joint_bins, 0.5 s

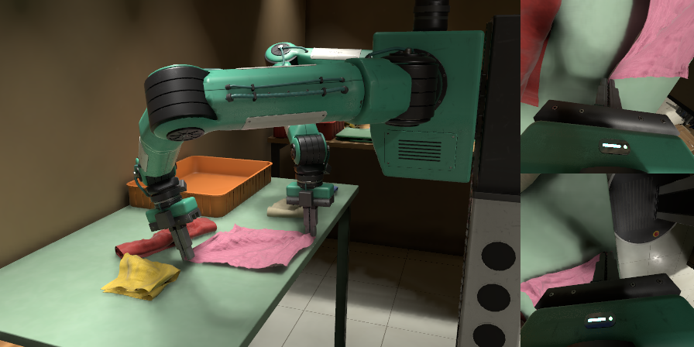R joints 94 2 -124 123 -104 57 33, 304 28 19, -5 1 -100, -100 0 5, 2. L joints 91 43 -119 95 104 -75 -44, 523 269 22, -33 0 -94, -94 1 33, 2. Torso joints 641. Base. Camera -22 1191 489, 36 -90 -26, -93 -37 -1

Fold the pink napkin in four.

129 125 128 122 131 127 125 8 125 129 131 128 126 127 128 8 129 128 128 128
